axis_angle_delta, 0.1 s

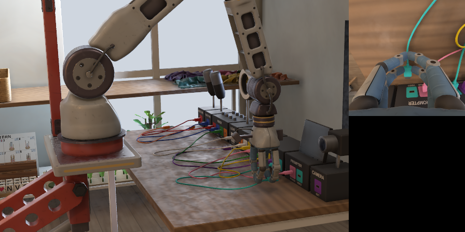R 728 -47 42, 1 0 -100, 9 100 0, 0, tips 18 -3 146, 18 6 146, -18 16 146, -18 -12 145. Base. Camera 70 -1402 527, 28 94 -20, 96 -29 -3

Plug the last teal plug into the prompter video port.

position: 3.0 0.4 -0.1; rotation: -0.02 -0.10 0.99 3.9; thumb: 0.0 3.7 -3.0; index: 0.0 -4.9 -4.6; middle: 0.0 -5.0 -3.9; ring: 0.0 4.7 -3.8
base: 0.0 0.0 0.0
